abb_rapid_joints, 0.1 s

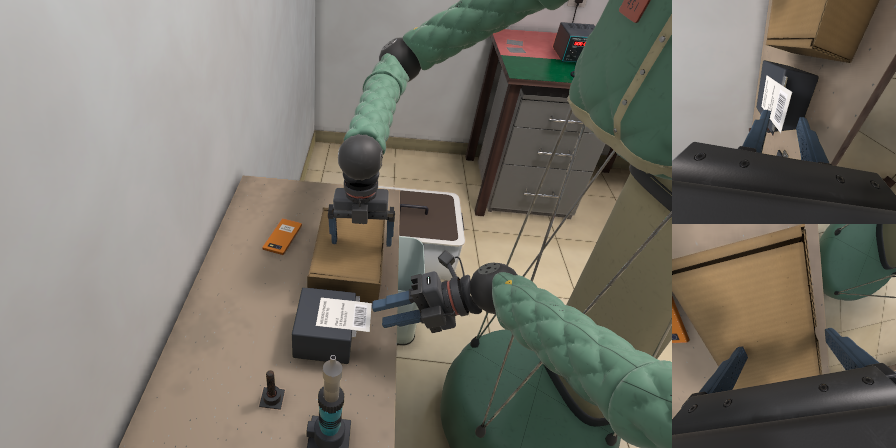R joints 41 36 -70 112 54 -92 -5, 585 -71 91, -7 3 -100, -95 29 8, 109. L joints 58 49 -116 122 -29 -65 17, 591 143 90, 85 -25 -46, -45 13 -89, 38. Torso joints 854. Camera 815 724 814, -16 -75 -64, -98 18 3
T_ROB_R: MoveAbsJ [40.9,35.8,-70.5,111.8,54.1,-92.4,-4.6], vmax, fine, tool0;
T_ROB_R: g_MoveTo 109.0;
T_ROB_L: MoveAbsJ [58.5,49.5,-116.0,122.5,-29.3,-64.7,17.2], vmax, fine, tool0;
T_ROB_L: g_MoveTo 37.7;
Set_torso [853.5];

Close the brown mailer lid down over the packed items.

T_ROB_R: MoveAbsJ [40.5,35.6,-70.3,110.8,55.9,-92.3,-5.3], vmax, fine, tool0;
T_ROB_R: g_MoveTo 108.7;
T_ROB_L: MoveAbsJ [58.5,49.3,-115.9,122.4,-29.2,-64.8,17.1], vmax, fine, tool0;
